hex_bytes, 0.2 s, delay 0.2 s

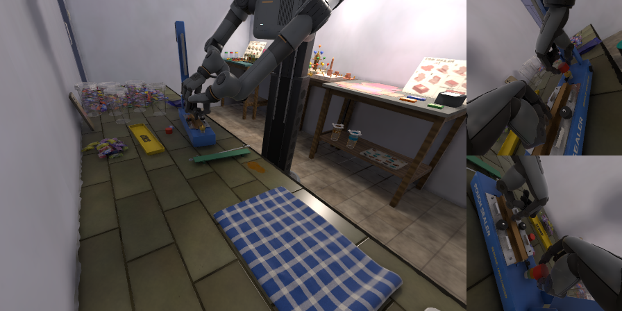R -196 294 997, -29 94 16, -64 -7 -77, 9, tips 13 29 123, 25 66 125, 6 44 68, -13 41 61. L -146 318 858, -24 96 10, 88 26 -39, 0, tips 24 -44 81, 23 -47 123, 6 -44 75, -13 -41 67. Base. Camera 395, 2 50 87, 100 -4 0

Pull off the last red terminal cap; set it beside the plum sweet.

800800800800800800FFF8008008008008008008008007F38008007F3800800800800800800FFF800800800800800800800800800800800800800800800
